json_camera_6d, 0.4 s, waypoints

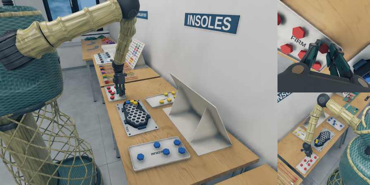R -143 -2 1291, 3 88 47, 62 35 -70, 29. Base. Camera 641, -4 -88 -47
{"arm": {"position": [-0.143, -0.002, 1.291], "rotation": [0.781, -0.316, 0.538, 0.623, 0.350, -0.699], "gripper": 0.029}, "base": [0.000, 0.000, 0.000]}

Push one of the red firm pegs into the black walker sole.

{"arm": {"position": [-0.141, -0.020, 1.277], "rotation": [0.779, -0.318, 0.541, 0.627, 0.348, -0.697], "gripper": 0.018}, "base": [0.000, 0.000, 0.000]}
